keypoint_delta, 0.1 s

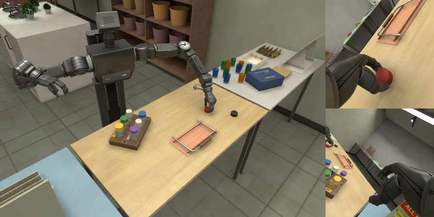R -469 616 894, 47 87 -18, 81 -50 -31, 55, tips 12 6 104, 20 73 105, 5 73 105, -8 34 55, -18 33 50. L 329 948 1227, 0 100 0, -39 0 92, 37, tips 13 -16 104, 20 -66 105, 5 -65 105, -8 -34 50, -18 -34 45. Base. Camera 970, 1 61 79, 100 -2 0

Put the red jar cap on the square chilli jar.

R500500500504498499497502501t500500500i500500500m500501500r500500499l500500500 L500500500505500487495500513t499491498i500506499m500505499r500499498l500500498
